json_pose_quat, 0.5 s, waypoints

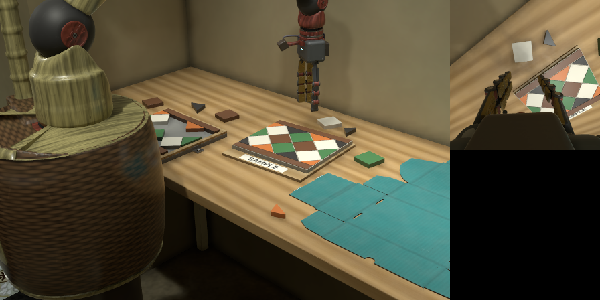R 714 68 85, -1 0 -100, -32 -95 0, 65. Base. Camera -281 -1201 709, 44 79 -43, 86 -51 -5
{"arm": {"position": [0.714, 0.068, 0.085], "rotation": [0.001, 0.987, -0.162, -0.005], "gripper": 0.065}, "base": [0.000, 0.000, 0.000]}

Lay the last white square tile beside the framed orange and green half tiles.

{"arm": {"position": [0.772, 0.052, 0.047], "rotation": [0.002, 0.992, -0.127, 0.001]}}
